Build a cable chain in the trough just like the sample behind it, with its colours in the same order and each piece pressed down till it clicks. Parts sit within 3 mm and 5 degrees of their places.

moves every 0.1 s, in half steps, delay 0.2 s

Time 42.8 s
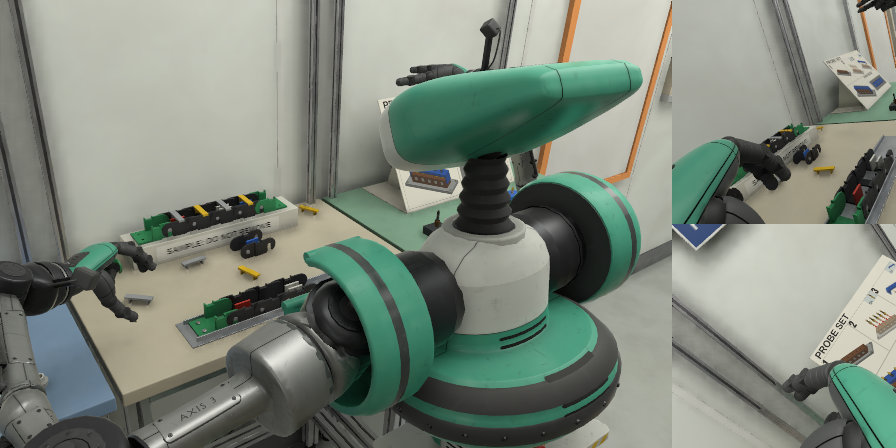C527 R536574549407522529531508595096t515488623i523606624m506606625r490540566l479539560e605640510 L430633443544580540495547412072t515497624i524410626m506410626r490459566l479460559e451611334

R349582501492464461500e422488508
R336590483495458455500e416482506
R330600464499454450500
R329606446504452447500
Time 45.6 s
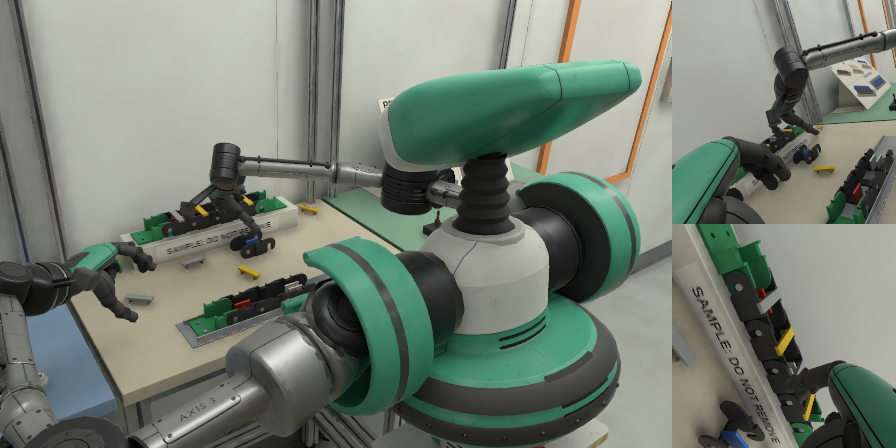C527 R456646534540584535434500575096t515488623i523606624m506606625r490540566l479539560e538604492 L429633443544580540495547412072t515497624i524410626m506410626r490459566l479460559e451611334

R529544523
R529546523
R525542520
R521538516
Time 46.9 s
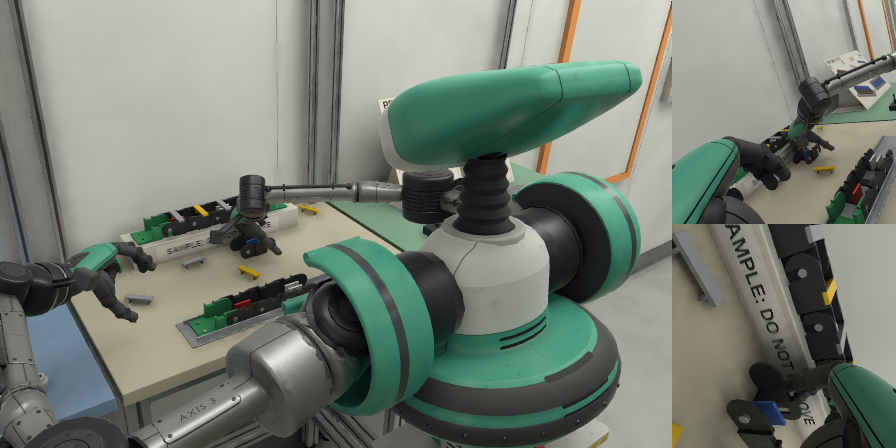C527 R466663542540584536434500575096t515488623i523606624m506604626r490540566l479539560e548614502 L430633443544580540495547412072t515497624i524410626m506410626r490459566l479460559e451611334

R498500504t500512501i500498501m500489500
R496500505t500512500m500488500
Rt500511500m500488500
R497498502t500512500m500488500
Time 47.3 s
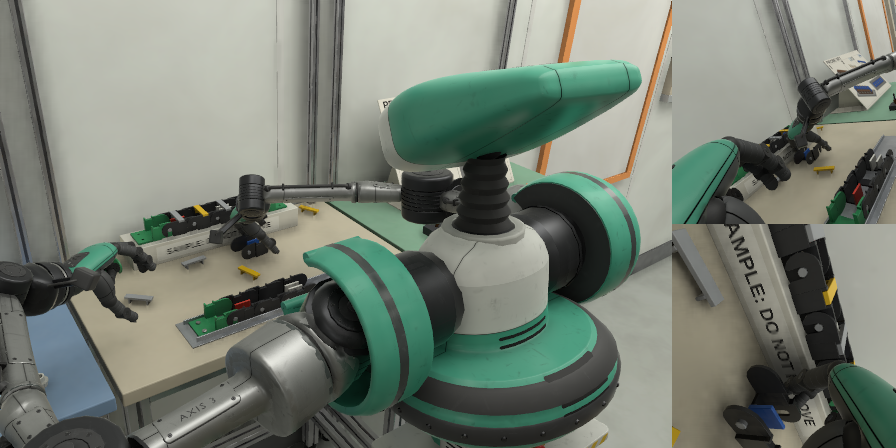C527 R465663543540584536434500575086t515498624i524603625m506595625r490540566l479539560e548614502 L429633443544580540495547412072t515497624i524410626m506410626r490459566l479460559e451611334

R497498502t500515500m500488500
R498498504t500513500m500488500
R498500504t500502500i500498501m500499500
R498500504t500511499i499492502m500496499r500501498l500500498
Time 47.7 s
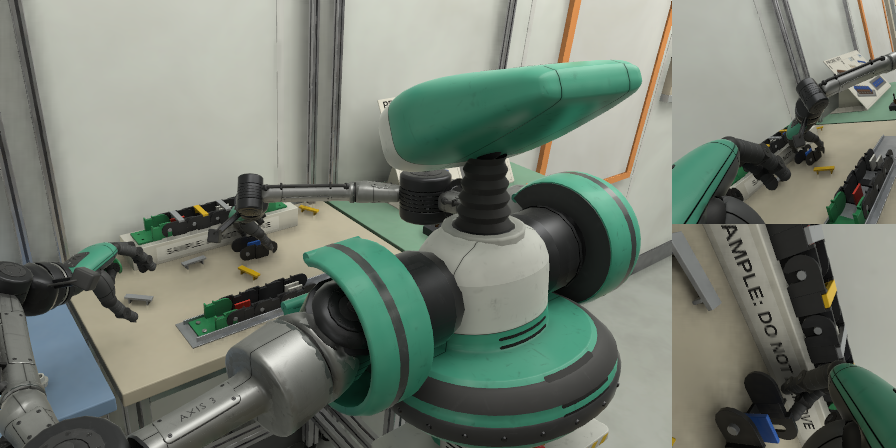C527 R465663543540584536434500575062t515515625i524603625m506580626r490540566l479539560e547613501 L429633443544580540495547412072t515497624i524410626m506410626r490459566l479460559e451611334

R498500504t501522496i499487503m500491497r500500497
R498500504t502527494i499487502m500487496r500500497l500500497
R496498505t501523495m500484496r500500497
Rt501524494i500495499m499482496r500500497l501501498
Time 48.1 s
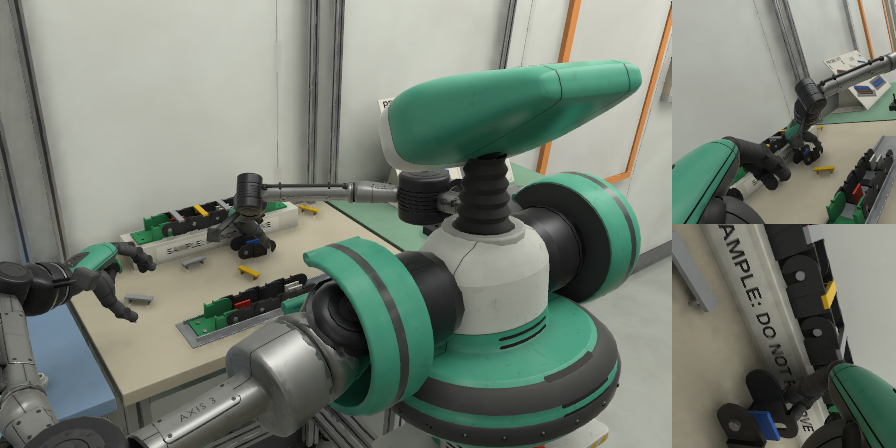C527 R464663544540584536434500575052t516519624i522589628m507582625r490540563l479539557e546613500 L429633443544580540495547412072t515497624i524410626m506410626r490459566l479460559e451611334

R498500504t502525494i501499499r500500497l501501498
R496500505m499481496r500500497l500501498
hold
R499500505t500524494m500485496r500501497l500500498
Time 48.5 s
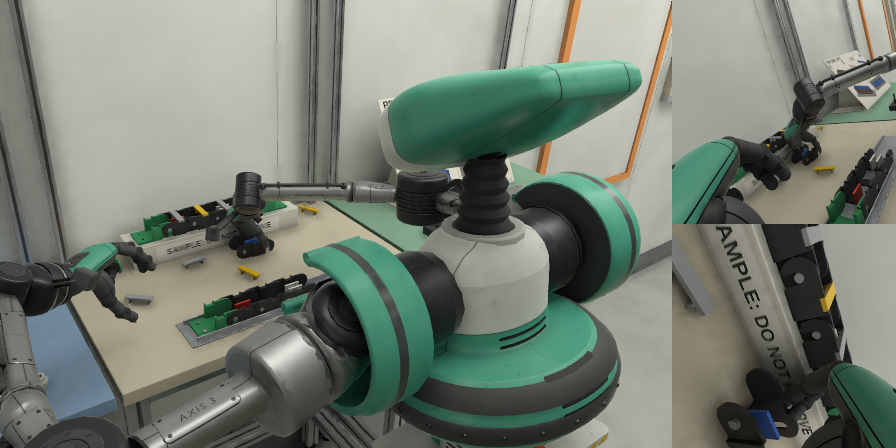C527 R463663545540584536434500575050t517519624i523586628m506581626r490540560l479540554e545613499 L430633443544580540495547412072t515497624i524410626m506410626r490459566l479460559e451611334

Rm500483495
Rt499524494m500485496l500501498
Rr499501499
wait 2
R509500492t499513498m500492499
R520500482t501500500m500499500e525496523
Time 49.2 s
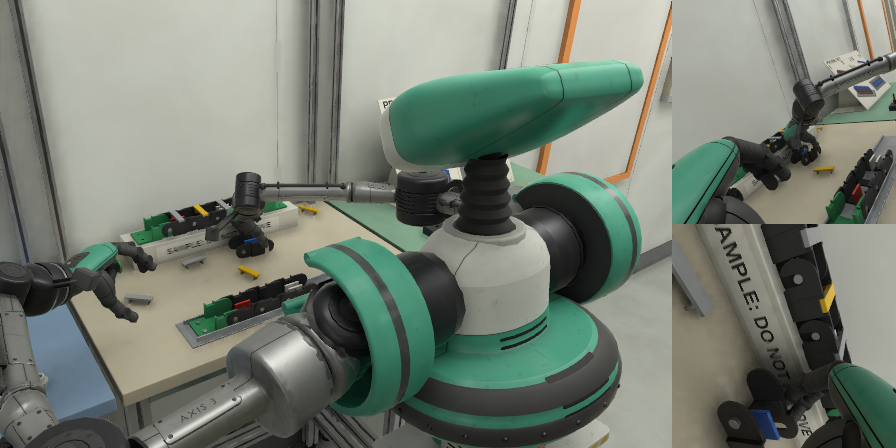C527 R463663545540584536434500575050t517519624i523586628m506581626r490542557l478542552e545613499 L430633443544580540495547412072t515497624i524410626m506410626r490459566l479460559e451611334

R516500484t500498500i500501500m500499500r501500500
R508500493t500498500i500502501m500500499
Rt500498500i500503501m500501500
Rt500498500i500502500m500502500
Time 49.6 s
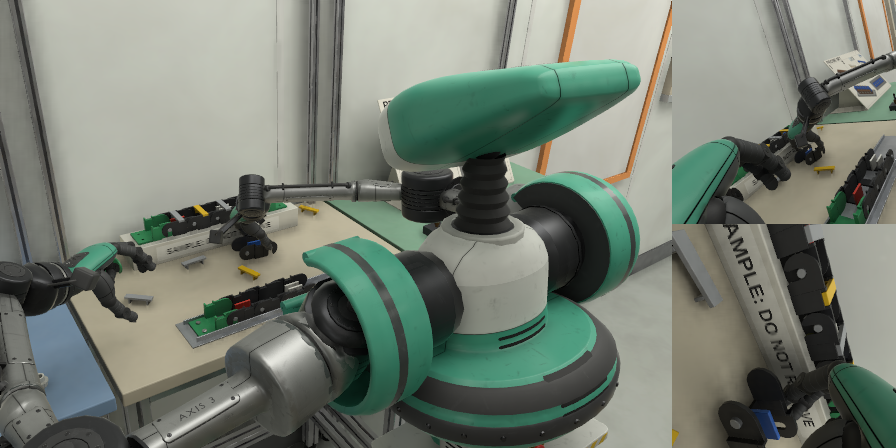C527 R466663543540584536434499575053t517517624i523588628m506583626r490542557l478542552e548613502 L429633443544580540495547412072t515497624i524410626m506410626r490459566l479460559e451611334

Rt500487500i500509498m500510500r499499504l500498502
R498492497t499477499i501515496m500514499l500498503
R492478491t499479499i501515496m500517499l501498504
R485466486t499484499i501508498m500513500r500500505l501499505
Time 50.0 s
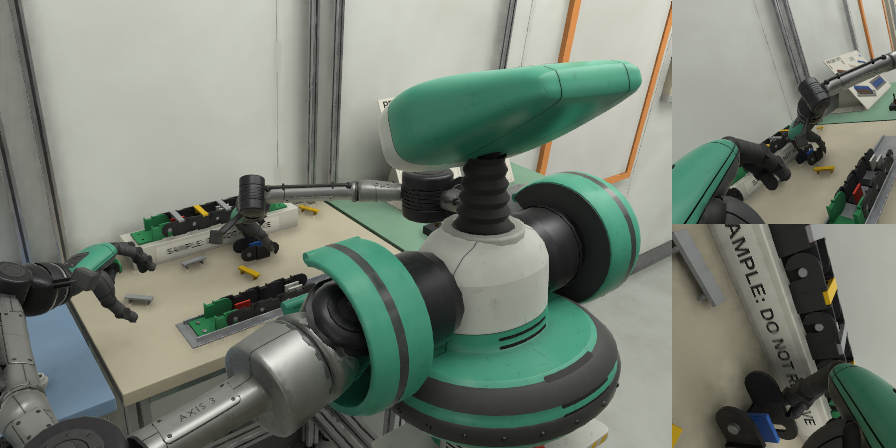C527 R466663542540584536434500575062t516512625i523591628m506587626r491541558l478541552e548613502 L429633443544580540495547412072t515497624i524410626m506410626r490459566l479460559e451611334

R481460483t500493499
R482462485r500500504l500500503
R485468486i500501500
R491478492
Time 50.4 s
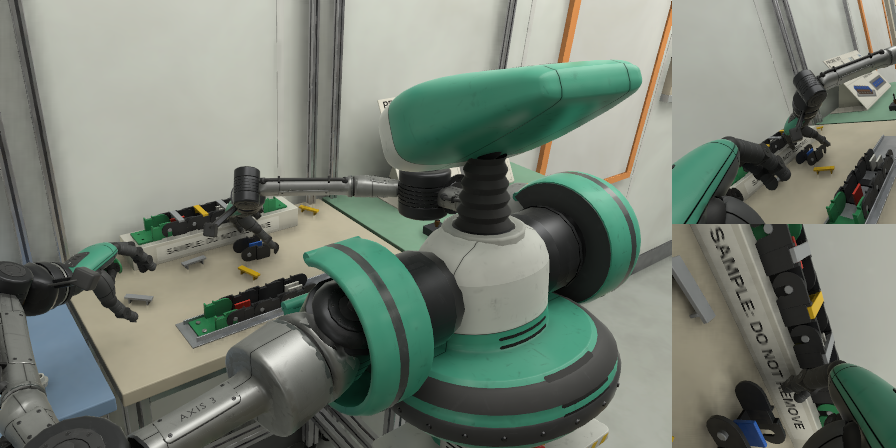C527 R463656539540585536434500575096t515488623i524605625m506605626r490541564l479539558e545610499 L429633443544580540495547412072t515497624i524410626m506410626r490459566l479460559e451611334

hold
R500498500
hold
hold
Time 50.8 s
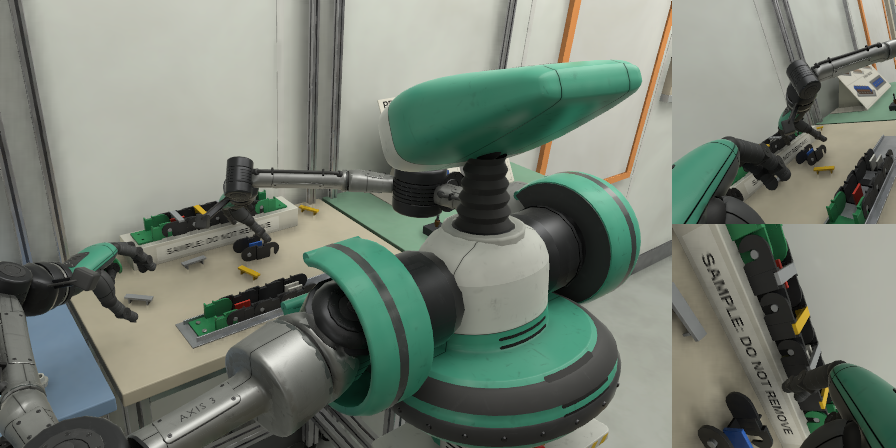C527 R461653538540584536434500575096t516488623i524605625m506606626r490540566l479539559e543608498 L429633443544580540495547412072t515497624i524410626m506410626r490459566l479460559e451611334

hold
hold
R503498501
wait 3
R500476500t500502501i500497501m500498500
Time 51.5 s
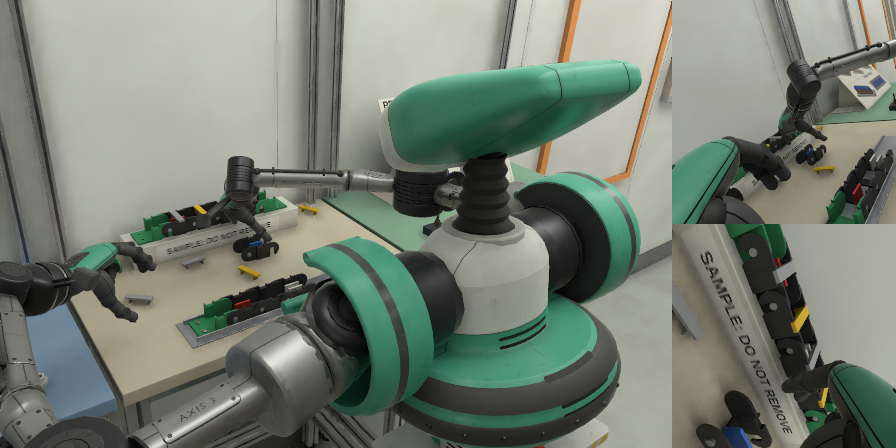C527 R461652538540584536434500575096t516488623i524605625m506606626r490540566l479539559e544608498 L429633443544580540495547412072t515497624i524410626m506410626r490459566l479460559e451611334

R500458500500502500500t499508502i500491501m500492500
R499476505500512500500t499512501i500489500m500489499
R496512509500522500500t500513500i500490499m500489499
R496536509500520500500t501502501i500502500m501500500
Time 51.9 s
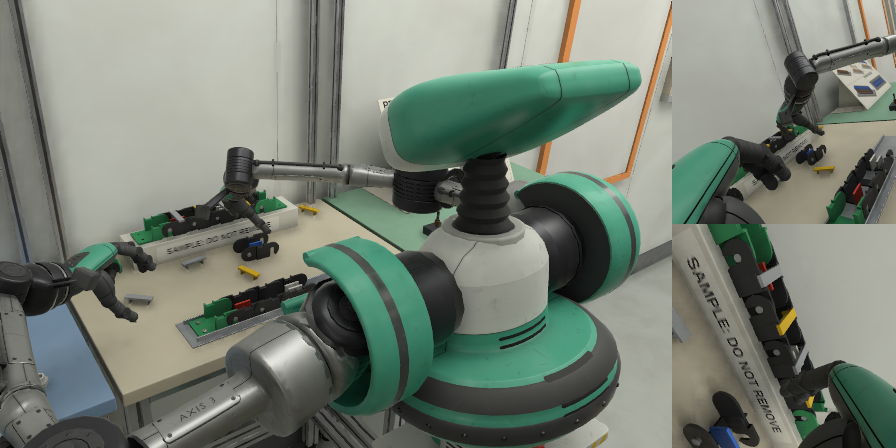C527 R461647538540584535435500576091t515493624i524597626m506600626r490540566l479539559e543606498 L429633443544580540495547412072t515497624i524410626m506410626r490459566l479460559e451611334

R498540504500512500500t501509500i500498501m500497501r500500498l500500499
R501526502t500495498i500498500m500496500r500500501l500500501
Rt500501498i500498499r500500501l500500501
Rt499497499i500499500m500498500
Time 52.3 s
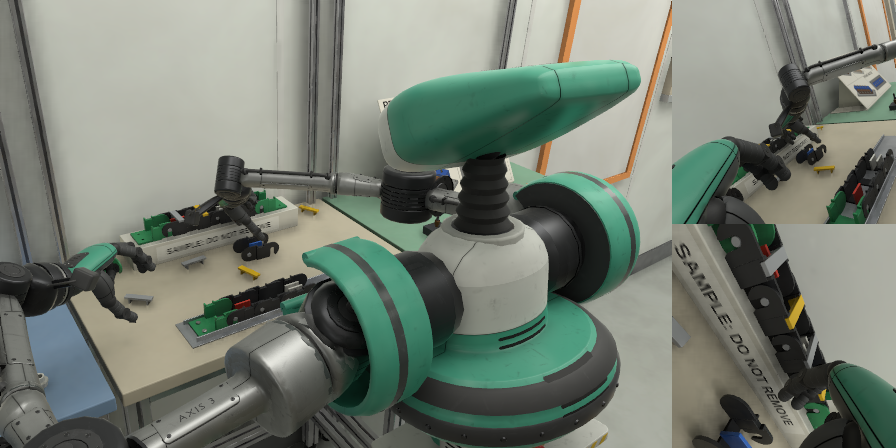C527 R461655539545584529445500583073t516504626i524591626m506592625r490540565l478539559e537609491 L429634443544580540495547412072t515497624i524410626m506410626r490459566l479460559e451611334

Rt500502499
R501502502t500509501i500495500m500495500r500500499l501500499
R507514505t500501500i500501500m500499500r500499500l501500500
R515526510t500499500i500501500m500501500
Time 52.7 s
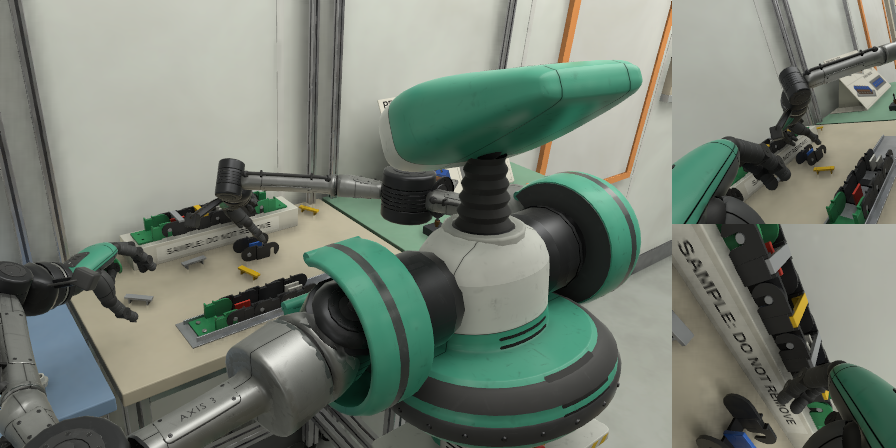C527 R461655539545584530444500583070t515504625i524589626m506589625r490540566l479539560e538609491 L429633443544580540495547412072t515497624i524410626m506410626r490459566l479460559e451611334

R519530512m500503500
R518530511
R513524506r500501500e511506512
R510516506e508500509
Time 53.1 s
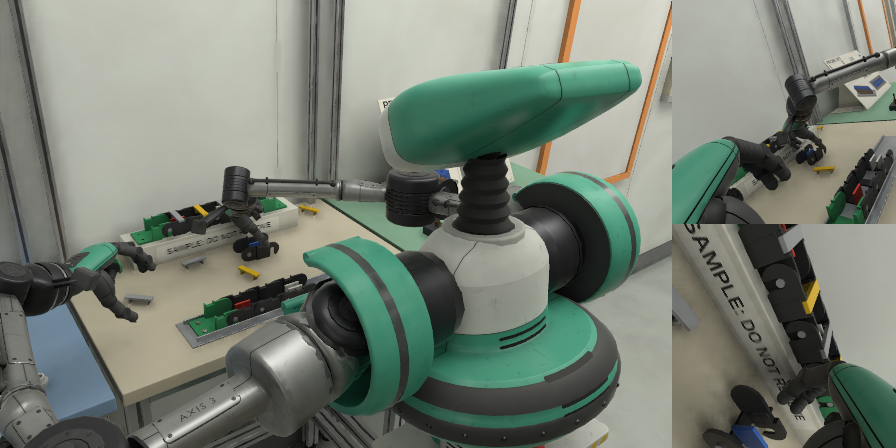C527 R464661542544584530444500583072t515503625i524590626m506590625r490540566l479539560e541612495 L430633443544580540495547412072t515497624i524410626m506410626r490459566l479460559e451611334

hold
R503502501
R500500500
hold
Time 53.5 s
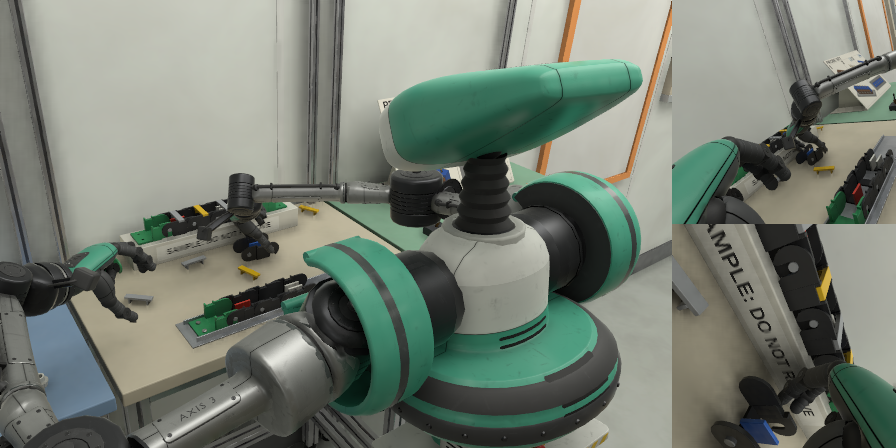C527 R465663542544585530444500583072t515503625i524590626m506590625r490540566l479539560e542612496 L429633443544580540495547412072t515497624i524410626m506410626r490459566l479460559e451611334

Rt500502500m500497500
Rt500507500i500494500m500492500
Rt500511500i500490500m500488500
Rt500511500i500491500m500488500
Rt500510500i500490500m500493500
Rt500499500i500500499m500499500
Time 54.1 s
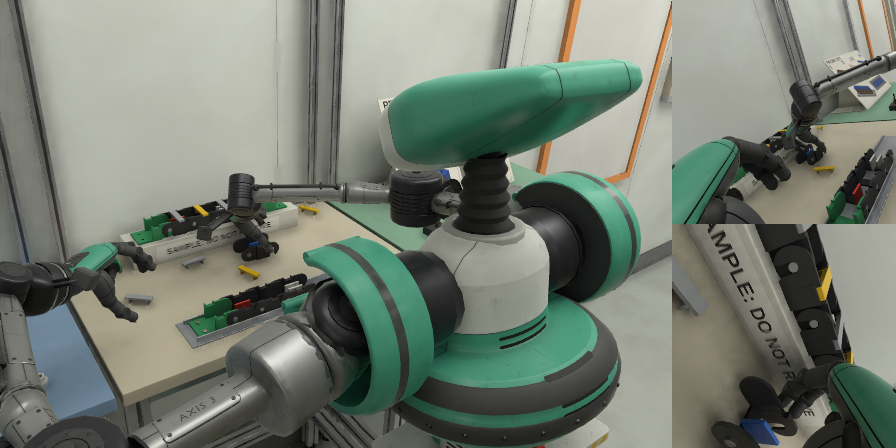C527 R465663542544585530444500583055t515512625i524582626m506580625r490540566l479539560e542612496 L429633443544580540495547412072t515497624i524410626m506410626r490459566l479460559e451611334

Rt500509499i499497499m500495498r500500498l500500499
Rt501521496i499492499m500490497r500500497l500500497
Rt502529494i499488498m500487496r500500497
Rt502527494i499488498m499486496r500500497l501500497
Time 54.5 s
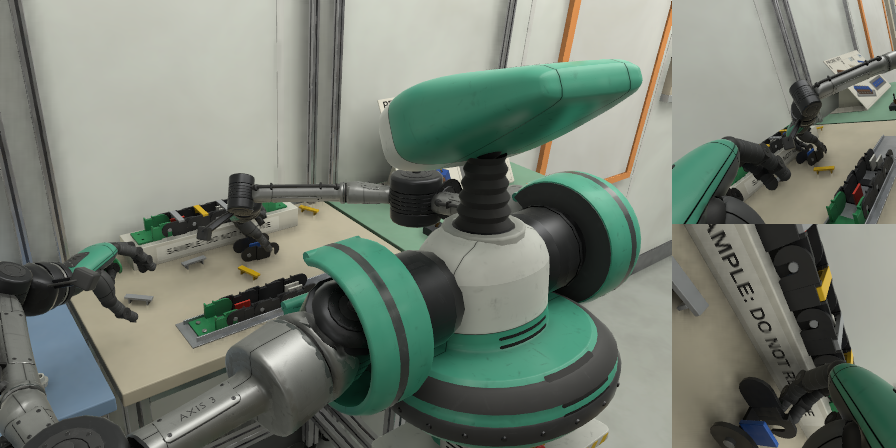C527 R465663542544585530444500583050t515514625i523579625m506578625r490540565l479539559e542612496 L429633443544580540495547412072t515497624i524410626m506410626r490459566l479460559e451611334

Rt502529494i499484498m499483496r500500497
Rt502529493i499485498r500500497l501501498
Rr500500497l500500498
R502496499
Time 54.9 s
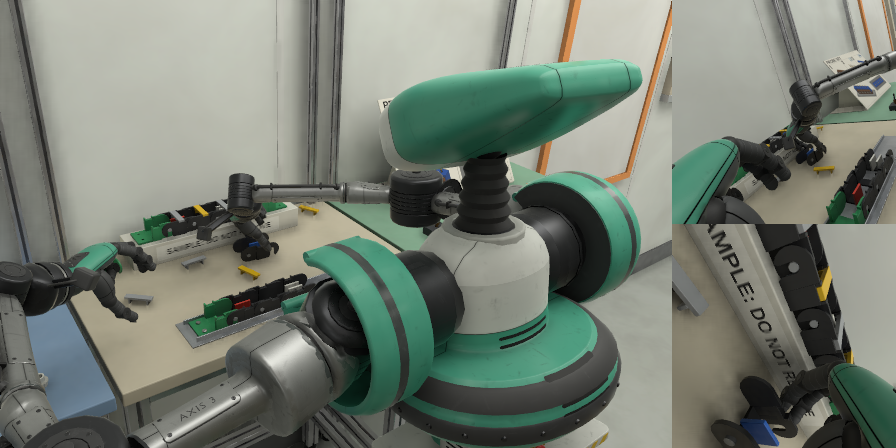C527 R465663542544585530444500583048t516515625i523578625m506577625r490540561l479539555e542612496 L429633443544580540495547412072t515497624i524410626m506410626r490459566l479460559e451611334

R504478495r500501497l500500498
R507460492500498500500
R512456481500482500500
R520466475500464500500t501530493r499501499l500501499
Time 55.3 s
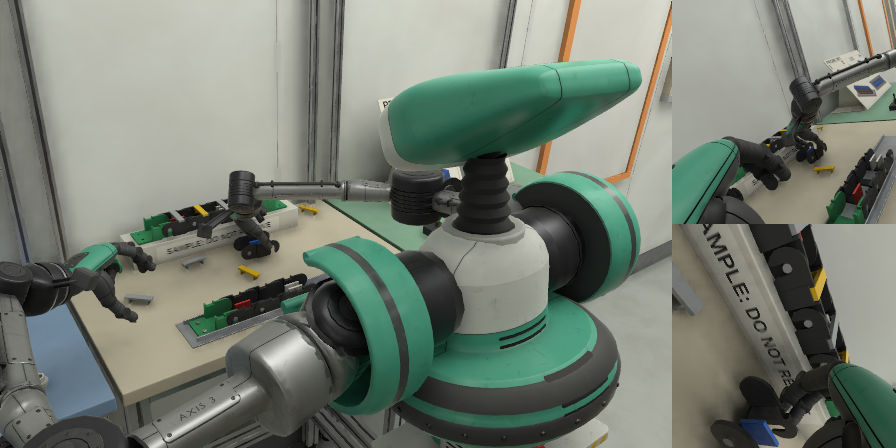C527 R466660542544585530444500583048t516515624i523578625m506577625r490541558l479539553e543612497 L429633443544580540495547412072t515497624i524410626m506410626r490459566l479460559e451611334

R527476471500452500500
R528482468500444500500
R526486469497440499500r500501499l500501499e586492550
R525488472497440499500
